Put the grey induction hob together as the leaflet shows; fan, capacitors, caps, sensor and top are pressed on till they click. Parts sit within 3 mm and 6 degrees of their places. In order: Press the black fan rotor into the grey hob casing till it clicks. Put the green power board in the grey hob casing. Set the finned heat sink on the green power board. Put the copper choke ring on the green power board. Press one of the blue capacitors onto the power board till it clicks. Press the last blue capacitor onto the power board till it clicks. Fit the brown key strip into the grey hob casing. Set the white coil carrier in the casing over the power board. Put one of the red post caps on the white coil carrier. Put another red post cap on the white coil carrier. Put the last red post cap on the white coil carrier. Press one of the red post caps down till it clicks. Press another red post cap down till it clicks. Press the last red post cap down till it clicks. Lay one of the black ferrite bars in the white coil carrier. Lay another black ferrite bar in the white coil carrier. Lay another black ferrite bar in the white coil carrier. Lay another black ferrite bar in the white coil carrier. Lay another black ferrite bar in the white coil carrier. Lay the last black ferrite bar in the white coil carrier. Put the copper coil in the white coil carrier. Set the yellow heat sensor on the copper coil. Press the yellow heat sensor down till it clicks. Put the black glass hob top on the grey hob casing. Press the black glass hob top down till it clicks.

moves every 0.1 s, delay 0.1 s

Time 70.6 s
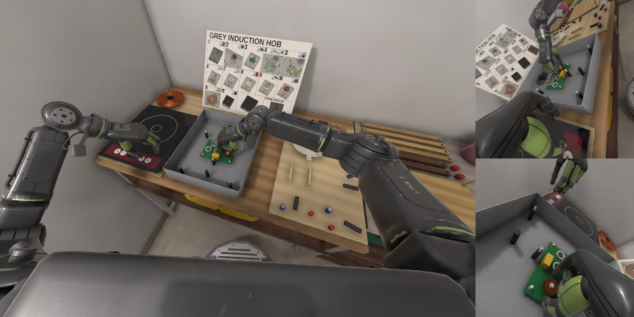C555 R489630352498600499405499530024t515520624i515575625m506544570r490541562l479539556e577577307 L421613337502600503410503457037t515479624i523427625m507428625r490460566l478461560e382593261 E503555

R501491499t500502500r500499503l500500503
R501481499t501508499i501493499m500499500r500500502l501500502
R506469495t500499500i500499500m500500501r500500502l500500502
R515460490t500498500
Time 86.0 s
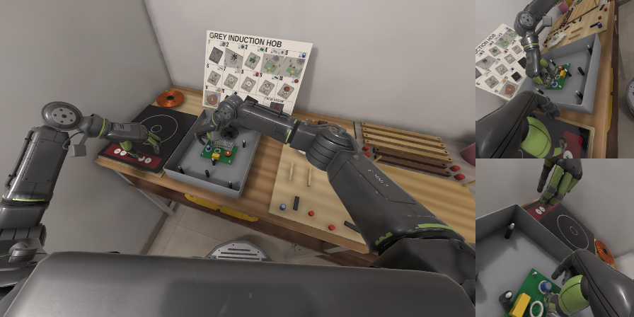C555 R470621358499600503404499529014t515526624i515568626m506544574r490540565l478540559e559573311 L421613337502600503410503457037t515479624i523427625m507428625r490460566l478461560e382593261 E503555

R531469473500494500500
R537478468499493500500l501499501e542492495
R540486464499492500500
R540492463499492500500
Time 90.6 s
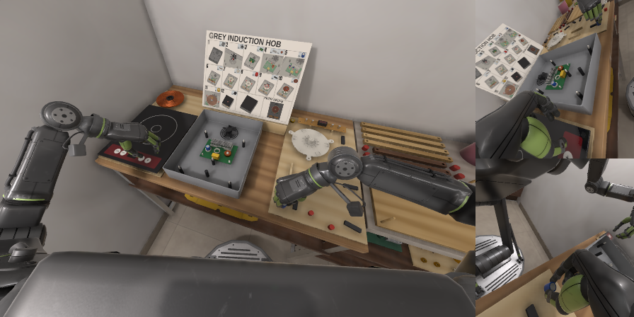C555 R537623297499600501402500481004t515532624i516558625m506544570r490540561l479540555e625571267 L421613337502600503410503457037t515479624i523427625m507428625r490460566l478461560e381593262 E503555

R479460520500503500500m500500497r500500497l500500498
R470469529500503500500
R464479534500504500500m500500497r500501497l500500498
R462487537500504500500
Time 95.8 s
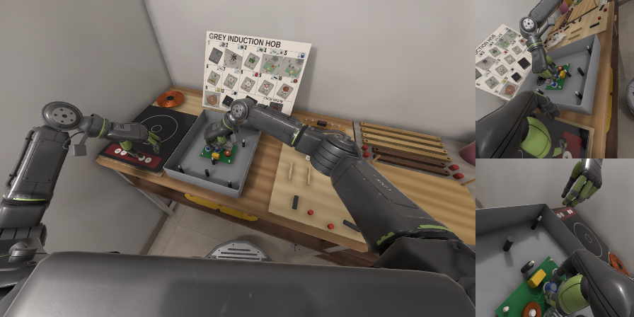C554 R477628357498600502400498505005t516530624i516556624m507545562r490543556l478542551e560579310 L421613337502600503410503457037t515479624i523427625m507428625r490460566l478461560e382593262 E503555

hold
hold
hold
R501499499
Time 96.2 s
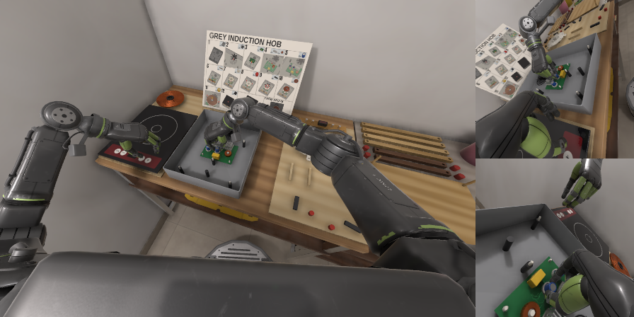C555 R477628356498600501400498505005t516530624i516556624m507545562r490543556l478542551e560579309 L421613337502600503410503457037t515479624i523427625m507428625r490460566l478461560e382593261 E503555

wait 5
R501499499
hold
Rt502528489i505476488
Rt501513497i502488496 L501499499
R502500499t500499500i500501500
Rt500497500i500503500
R502501499t500496500i500504500
Rt500495500i499507500m500500502r500499502l500499501
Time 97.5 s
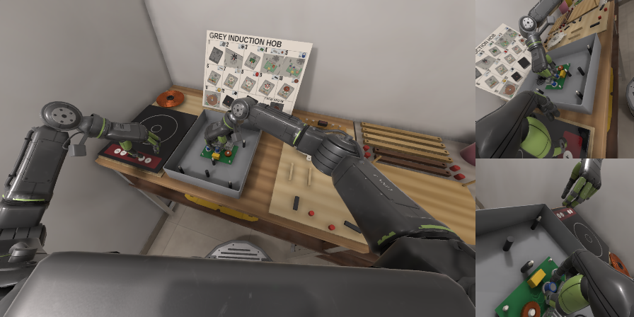C555 R477628356498600502400498505008t516529624i516559625m507545562r490543556l478542551e561579309 L421613337502600503410503457037t515479624i523427625m507428625r490460566l478461560e382593261 E503555

Rt500498500i499508500m500498507r500498506l500498505
Rm500499505r500499504l500499504
Ri500503500m500499507r500497504l501498504
Rm499501504r500498504l501499504
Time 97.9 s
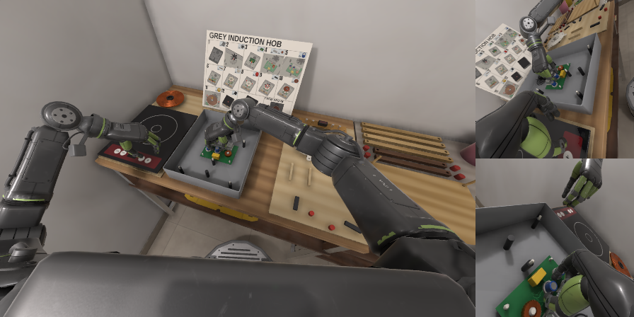C555 R478629356498600501400498505015t515525624i515567625m507544568r490541560l478540554e561579309 L421613337502600503410503457037t515479624i523427625m507428625r490460566l478461560e382593261 E503555

R501498498i500500501l501499504
R501492498m500500502l500501503
R501485499m500500502r500500502l500500502
R501482500l500500501
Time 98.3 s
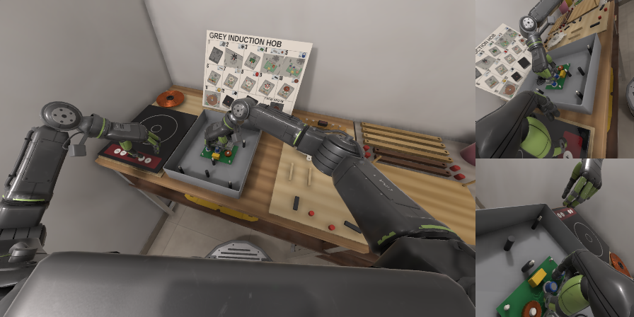C555 R478627356498600501400498505015t515526624i515568626m506544572r490539564l479539559e562578309 L421613337502600503410503457037t515479624i523427625m507428625r490460566l478461560e382593261 E503555

R501483499m500500502r500501501
R501488499r500501501
R501494499
hold
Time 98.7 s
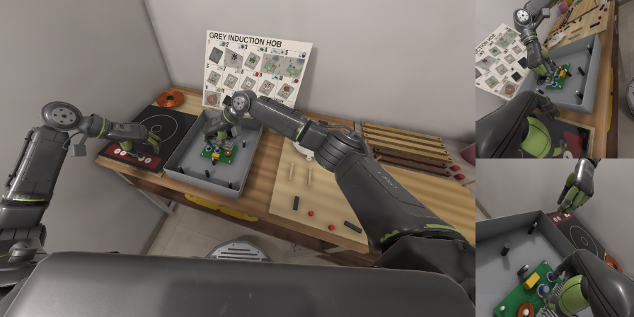C555 R478621356498600502400498505015t515526624i515568626m506544574r490540566l479539560e562576310 L421613337502600503410503457037t515479624i523427625m507428625r490460566l478461560e382593261 E503555

hold
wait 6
Rt499495501i500507501m499500507
Rt499482503i502520502m498508528
Rt499470501i505530500m498534546
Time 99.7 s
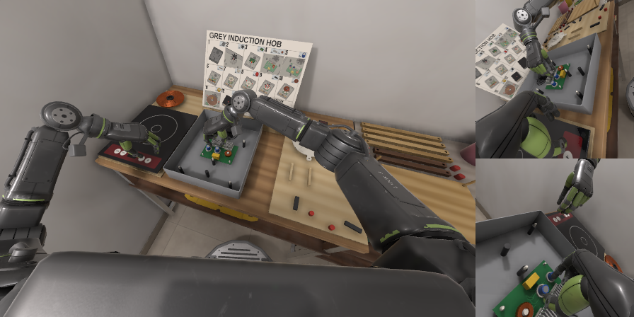C555 R478621356498600501400498505024t515520625i516575627m506543583r490540566l479539560e562576310 L421613337502600503410503457037t515479624i523427625m507428625r490460566l478461560e382593261 E503555

Rt500468498i505529498m498557543
Rt501478496i507520497m500548525
Rm503531505
Ri503503499m503514499
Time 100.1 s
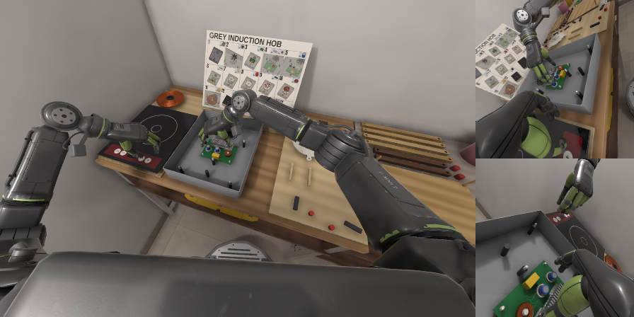C555 R478621356498600501400498505095t515490624i522605625m504596626r490540566l479539560e562576310 L421613337502600503410503457037t515479624i523427625m507428625r490460566l478461560e382593261 E503555

hold
hold
Rm500502500
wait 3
R510484499500505499500t500516501i500490500m500489500
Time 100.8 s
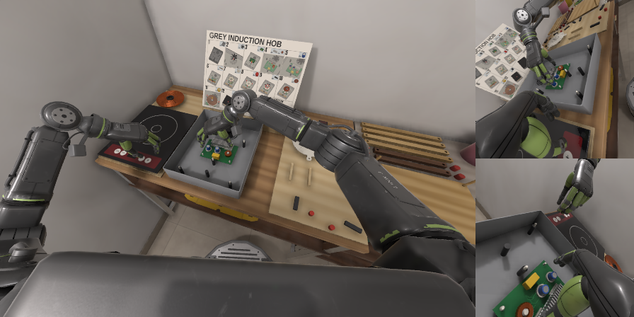C555 R478621356498600501400498505096t515488623i524603625m507606625r490540566l479539560e562576310 L421613337502600503410503457037t515479624i523427625m507428625r490460566l478461560e382593261 E503555

R520471499500509499500t500517501i500489500m500488500
R536471499500513500500t500515501i500490500m500488500
R548480499500516500500t499512500i500491499m500488500e546490492
R554487500500518500500t500515500i500488500m500488500e548492488
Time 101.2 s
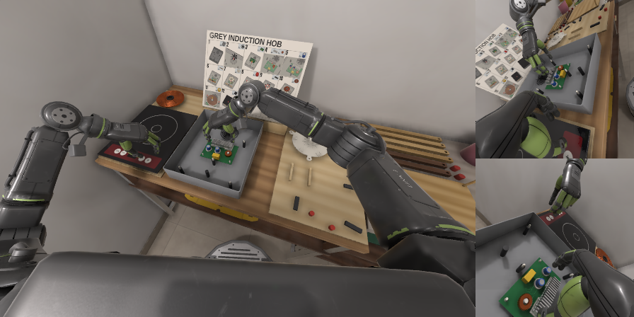C555 R486613356499600502401499517075t515504624i523592625m507595625r490540566l479539560e572572310 L421613337502600503410503457037t515479624i523427625m507428625r490460566l478461560e382593261 E503555

R554492500499519499500t500514500i500488500m500488500e545494484
R555496500499521499500t500511500i500488500m500488500e543496481
R555497500499522499500t500508500i500488500m500488500
R555499500499522499500t500501500i500495500m500489500
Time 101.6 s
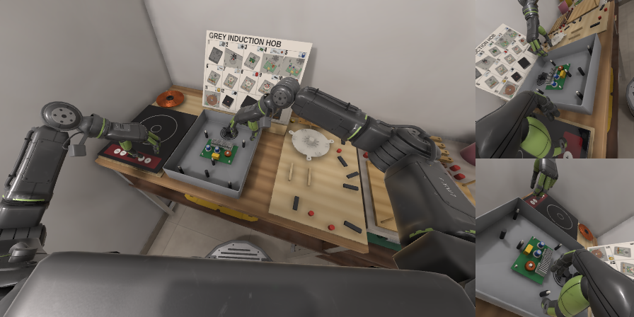C555 R509609356500600501410499544047t515518624i523579625m506581625r490540566l479539560e592569303 L421613337502600503410503457037t515479624i523427625m507428625r490460566l478461560e382593261 E503555

R556499500499522499500t500502500i500495500m500495500
R556500501499523500500m500499500
R556499503499524500500t501512498i500493499m500496499r500500498l500500499
R556499505499524499500t500504499i500498499m500497499r499500500l501500500e524492477
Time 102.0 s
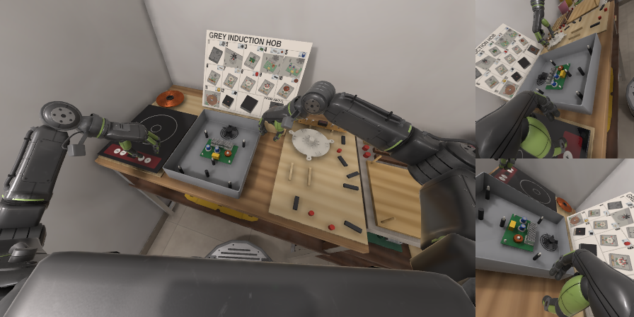C555 R535609357500600500434501575034t515522624i523571625m506572625r490540566l479539560e611568289 L421612337502600503410503457037t515479624i523427625m507428625r490460566l478461560e382593261 E503555

R556499508499524499500t501514497i499493499m500491498r500500498l500501498
R555499512499524499500t499496501i500502501m500501501r500500501l500500501
R554500515499524499500
R552499520500523500500t499492502
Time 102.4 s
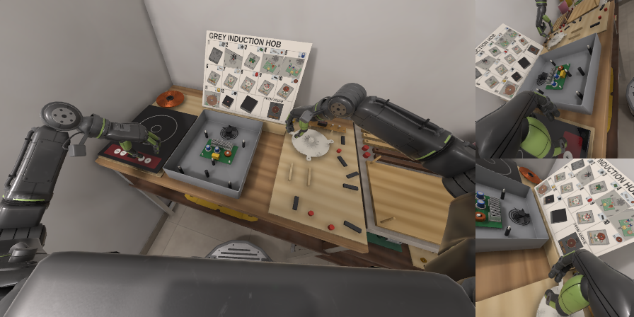C555 R556609361501600498461502592019t516532623i523566625m506565624r490540565l478539558e617566282 L421613337502600503410503457037t515479624i523427625m507428625r490460566l478461560e382593261 E503555

R551499525500522500500
R548499530499522499500
R543499535499521499500
R541501538500520500500e484496522
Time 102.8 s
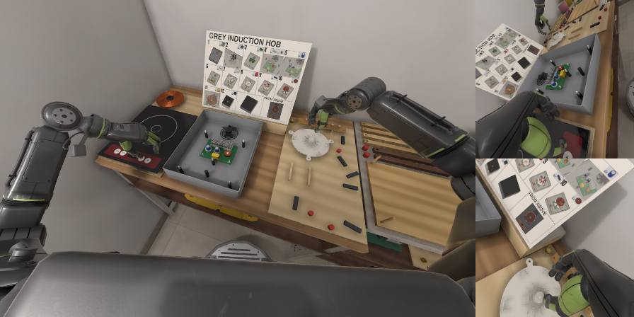C555 R578609372500600496494504600030t515524625i523569626m506570625r490540566l478539560e617565282 L421613337502600503410503457037t515479624i523427625m507428625r490460566l478461560e381593261 E503555

R539504539500519500500
R536512536500517499500
R530520531501515499500
R519525519501510499500
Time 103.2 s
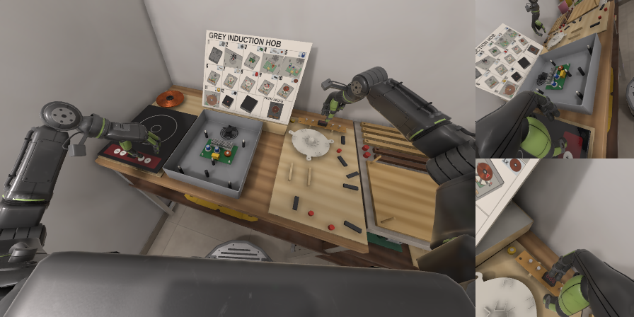C555 R597613390498600495525505597030t515524625i523569626m506570626r490540566l478539560e606565294 L421613337502600503410503457037t515479624i523427625m507428625r490460566l478461560e381593261 E503555

R508524508501506499500
R501515501
hold
hold
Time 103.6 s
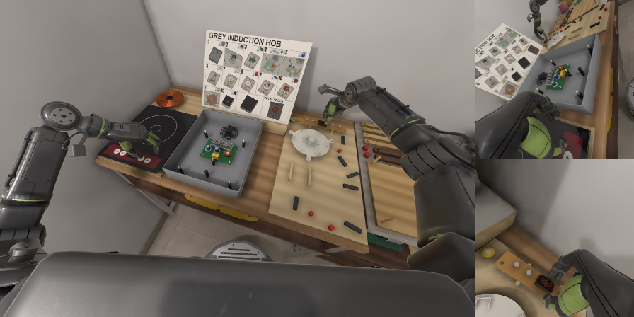C555 R601621393498600496533505594030t515524625i523569626m506570626r490540566l478539560e603568295 L421613337502600503410503457037t515479624i523427625m507428625r490460566l478461560e381593261 E503555

R500499499
R500500500
R499502502
R498504504
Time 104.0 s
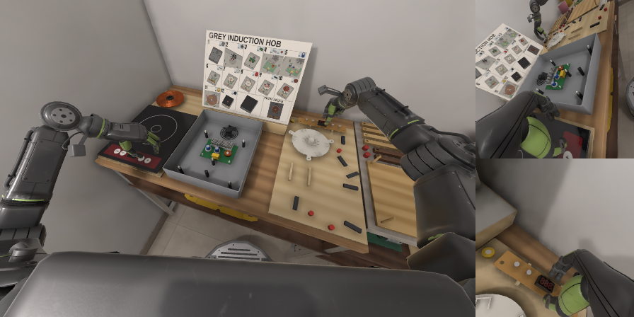C555 R601621394498600496533504594030t515524625i523569626m506570626r490540566l478539560e603568296 L421613337502600503410503457037t515479624i523427625m507428625r490460566l478461560e381593261 E503555

R498508502500499501500
R499511500
R500510499500500500500
R500506499
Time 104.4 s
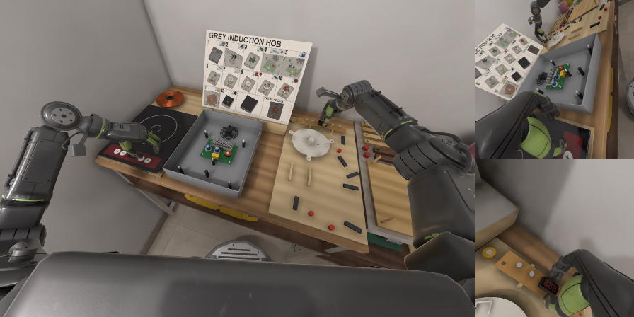C555 R600626395497600496532505595030t515524625i523569626m506570626r490540566l478539560e600570297 L421613337502600503410503457037t515479624i523427625m507428625r490460566l478461560e381593261 E503555

hold
R500500498
hold
hold
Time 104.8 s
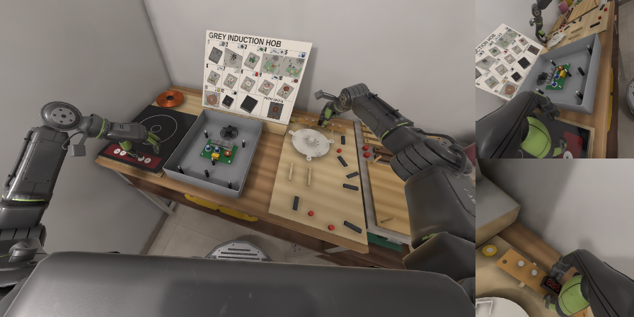C555 R600627395498600496532505595030t515524625i523569626m506570626r490540566l478539560e600570297 L421613337502600503410503457037t515479624i523427625m507428625r490460566l478461560e381593261 E503555

R500499499
hold
R500499499t500507500i500494500m500494500
hold
Ri500494500m500494500
Rt500505500i500494500m500494500
Rt500505500i500494500m500494500
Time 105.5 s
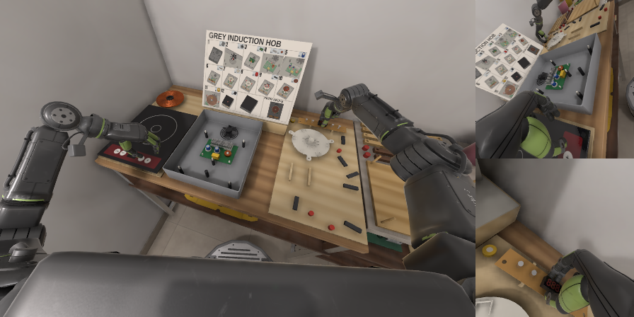C555 R600627395498600496532505595019t515530625i524564626m506564626r490540566l478539560e600571297 L421613337502600503410503457037t515479624i523427625m507428625r490460566l478461560e381593261 E503555

Rt500502499i500498499m500499499
Rt502514495i499494497m499495497r500500499l501500498
Rt503526490i498489496m499490495r500500497l501500497
R500497499t504532486i498485494m499486493
